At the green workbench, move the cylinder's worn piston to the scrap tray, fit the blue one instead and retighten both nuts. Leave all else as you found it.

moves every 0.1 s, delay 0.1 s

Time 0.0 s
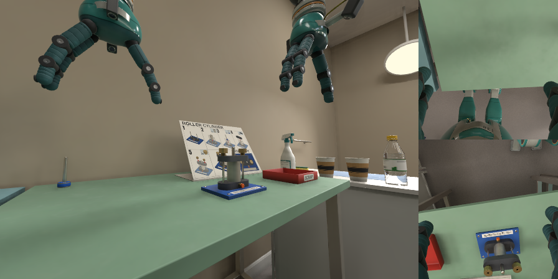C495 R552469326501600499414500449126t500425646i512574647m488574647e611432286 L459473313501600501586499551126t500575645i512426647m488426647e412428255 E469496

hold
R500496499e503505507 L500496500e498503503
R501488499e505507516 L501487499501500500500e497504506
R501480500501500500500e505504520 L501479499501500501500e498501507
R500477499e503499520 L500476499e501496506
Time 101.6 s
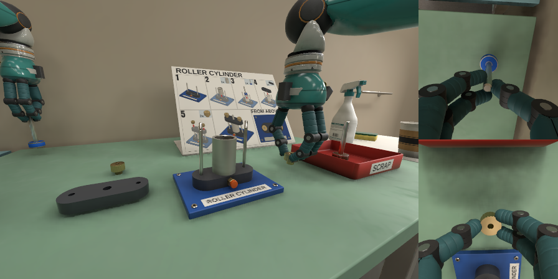C513 R542523326500600501539501408015t500484645i512516646m488517646e605465286 L376507359500600500461500592000t500510645i512490646m488498644e391453286 E501513

Rt500516493i500486495m500487495
Rt500518492i500485494m500485494
hold
R500495500500501500500 L503495498
R501486500500503500500i500485494 L510487496
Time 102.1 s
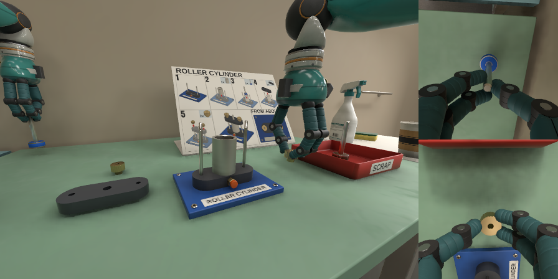C513 R542522326500600500538500408015t500484645i512516646m488516646e605464286 L377506359500600500461500592000t500510645i512490646m488498644e391452285 E501513

R504475499500504500500e500494499 L522480492e493482489
R508465499500505500500e503481495 L535478487e491478485
R513461499499505500500e507475491 L545480484
R519459499500504500500 L549483482
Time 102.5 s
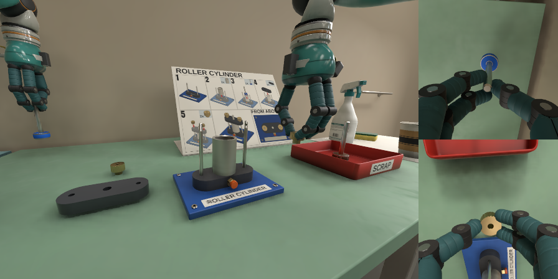C513 R544511325500600500533500405015t500484645i512516646m488516646e606459285 L388499355499600500461499592000t500510645i512491646m488498644e388446281 E501513

R523461499500504500500 L550485482
R526463499500504500500 L551486483
R524470499499504500500 L551487483
R520479499500505500500 L551488482
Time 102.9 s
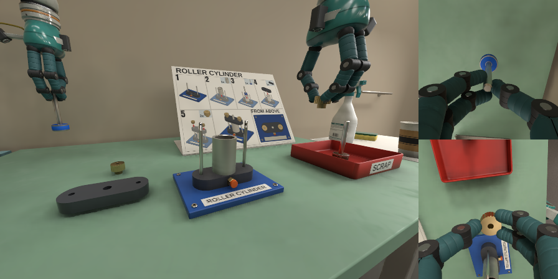C513 R556493325500600500526500403015t500484645i512516646m488516646e612450278 L413492346499600500461499592000t500510645i512491646m488498644e386439276 E501513

R513488500 L551490482
R506495500 L551490483e511488504
L551490483
R500500500 L551490482
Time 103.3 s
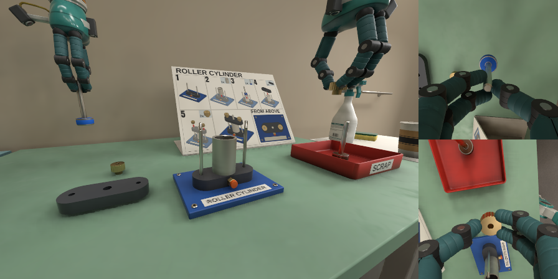C513 R559490325500600500523500403015t500484645i512516646m488516646e613449276 L435487338499600500461500592000t500510645i512491646m488498644e391435278 E501513

L551492482
L551492482
L552492482
R500500500500501500500 L552493482e527487510
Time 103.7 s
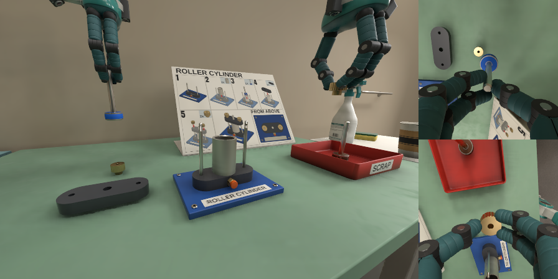C513 R559490325500600500523500403015t500484645i512516646m488516646e613449276 L455484331499600500461500592000t500510645i512491646m488498644e397432282 E501513

L551493483
L551494482
L552494482
L552495482
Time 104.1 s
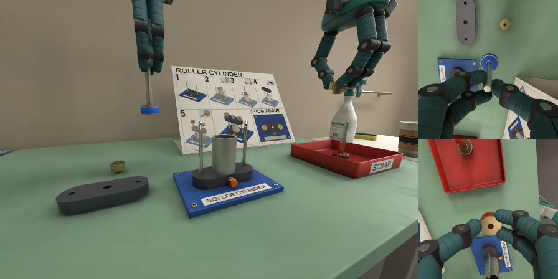C513 R559489325500600500523500403015t500484645i512516646m488516646e613449277 L480481322500600500461500592000t500510645i512491646m488498644e414426288 E501513

R500500500 L551496482
L551497482
L546500485501500499500e537493504
L536507488e529495502
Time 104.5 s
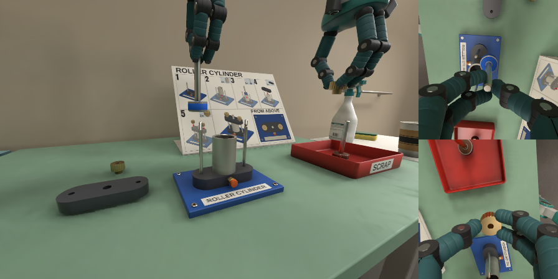C513 R559490325500600500523500403015t500484645i512516646m488516646e613449276 L502480315500600500461500592000t500510645i512491646m488498644e431423291 E501513

L522513492t500494498e518501503
L509518497
L501516500
hold
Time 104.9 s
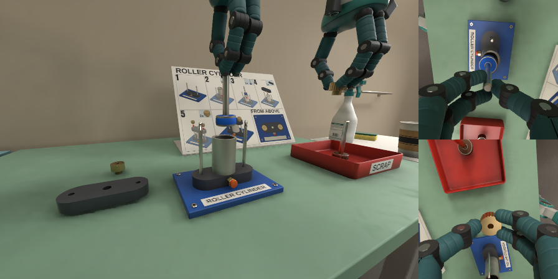C513 R559490325500600500523500403015t500484645i512516646m488516646e613449276 L508487313500600500461500592000t500510645i512490646m488498644e435425292 E501513

hold
hold
L500500500
L500501501
